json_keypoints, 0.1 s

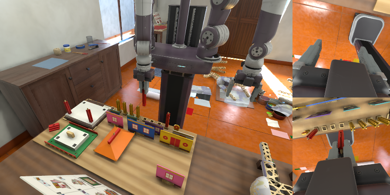R 299 -77 969, 0 1 -100, 0 -100 -1, 15. L 165 375 983, 1 1 -100, 0 -100 -1, 94. Base. Camera 889 197 1384, -75 -33 -58, -41 91 1
{"right": {"points": [299.4, -79.0, 1089.1, 299.4, -59.8, 969.3, 299.5, -94.8, 968.8]}, "left": {"points": [163.7, 374.4, 1103.0, 164.6, 318.1, 982.6, 164.8, 432.0, 983.3]}, "base": [0.0, 0.0, 0.000]}

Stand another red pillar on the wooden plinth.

{"right": {"points": [304.4, -143.8, 1093.2, 304.3, -134.0, 973.2, 304.3, -154.0, 973.2]}, "left": {"points": [163.8, 374.4, 1102.9, 164.7, 318.2, 982.5, 164.8, 432.2, 983.4]}, "base": [0.0, 0.1, 0.000]}
